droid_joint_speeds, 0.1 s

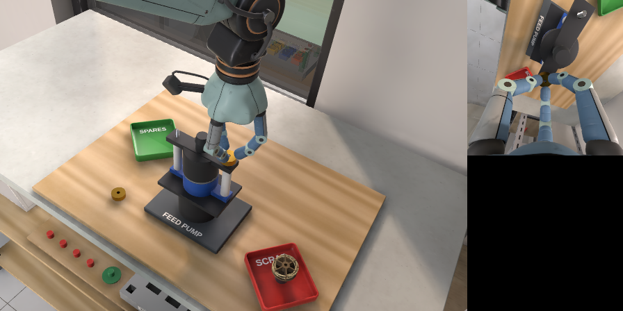R joints 27 15 90 5 64 -17, 438 -222 209, 1 -1 -100, 98 -20 1, 14, tips 0 -14 145, 14 6 145, -13 8 146. Torso joints 166. Camera -19 -392 689, 67 24 -71, 41 -91 9

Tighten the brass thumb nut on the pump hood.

[-0.01, 0.02, -0.02, -0.03, 0.02, 2.21, 1.00, 0.000, 0.000, 0.000, 0.000, 0.000, 0.000, 0.000, 0.000, 0.000, 0.000]
